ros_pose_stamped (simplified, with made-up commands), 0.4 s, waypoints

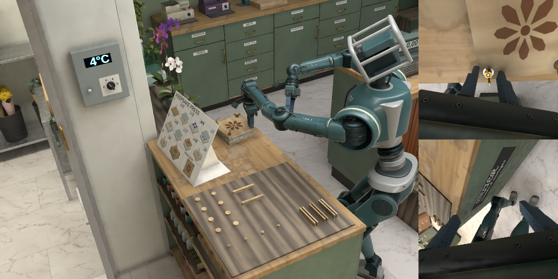R 471 -108 964, -16 55 -82, 19 -80 -57, 110. L 612 45 931, 1 0 -100, 69 -72 1, 33. Base. Camera -324 1636 2034, 51 -67 -54, -83 -56 -9
right_pose: {position: {x: 0.4708, y: -0.1082, z: 0.9639}, orientation: {x: -0.947, y: -0.115, z: 0.050, w: 0.296}}
right_gripper: {position: 0.1100}
left_pose: {position: {x: 0.6123, y: 0.0454, z: 0.9309}, orientation: {x: 0.928, y: 0.374, z: 0.003, w: 0.004}}
left_gripper: {position: 0.0329}
base: {forward: 0.0000, left: 0.0000, turn_left: 0.000}

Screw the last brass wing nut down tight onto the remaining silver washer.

left_pose: {position: {x: 0.6112, y: 0.0455, z: 0.9509}, orientation: {x: 0.927, y: 0.374, z: 0.003, w: 0.004}}
left_gripper: {position: 0.0328}
base: {forward: -0.0001, left: 0.0000, turn_left: 0.000}
